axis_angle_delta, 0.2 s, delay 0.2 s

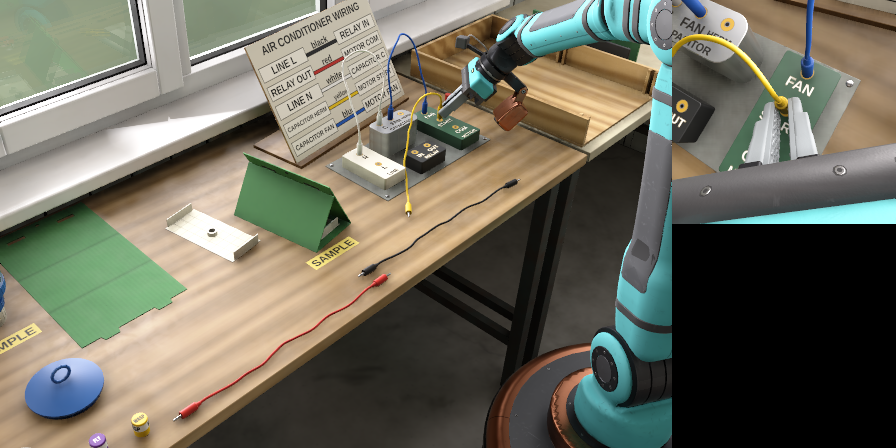R 641 -306 58, 56 32 -76, 50 -87 0, 10. Base. Camera -52 1072 885, 47 -65 -60, -81 -58 0

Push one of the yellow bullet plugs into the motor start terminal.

position: 0.0 0.0 -1.5; rotation: -0.46 0.89 -0.05 0.2; gripper: 0.0
base: 0.0 0.0 0.0
